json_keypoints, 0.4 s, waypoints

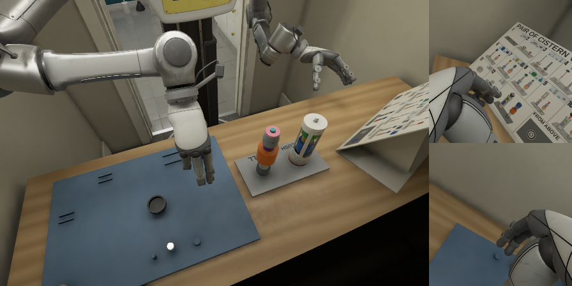R 567 -141 170, 1 0 -100, 99 -13 1, 71, tips 12 8 134, 25 98 136, 6 93 135, -11 44 71. L 399 361 133, 89 -6 -46, -7 -100 0, 104, tips 9 10 133, 25 -112 135, 6 -113 135, -11 -113 131. Base. Camera 845 -191 600, -59 18 -79, 33 94 -3
{"right": {"points": [565.6, -141.6, 290.1, 521.6, -135.8, 169.7, 611.8, -147.2, 170.5], "thumb": [11.6, 8.1, 134.0], "index": [25.2, 97.7, 135.8], "middle": [6.4, 92.6, 135.5], "ring": [-10.6, 43.6, 71.0]}, "left": {"points": [292.7, 368.7, 187.9, 394.7, 299.5, 132.8, 403.5, 422.9, 133.1], "thumb": [8.8, 10.0, 133.1], "index": [24.9, -112.4, 134.9], "middle": [6.5, -112.6, 135.3], "ring": [-11.4, -113.2, 131.3]}, "base": [0.0, 0.0, 0.000]}

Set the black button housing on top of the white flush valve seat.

{"right": {"points": [564.3, -261.2, 226.1, 521.9, -255.6, 106.1, 606.4, -267.4, 106.0], "thumb": [11.6, 11.1, 134.0], "index": [25.2, 92.5, 135.7], "middle": [6.4, 90.2, 135.5], "ring": [-10.6, 44.0, 70.9]}, "left": {"points": [292.6, 368.1, 188.1, 394.7, 299.0, 133.1, 403.4, 422.4, 133.2], "index": [24.9, -112.5, 134.8]}, "base": [-0.1, 0.1, 0.000]}
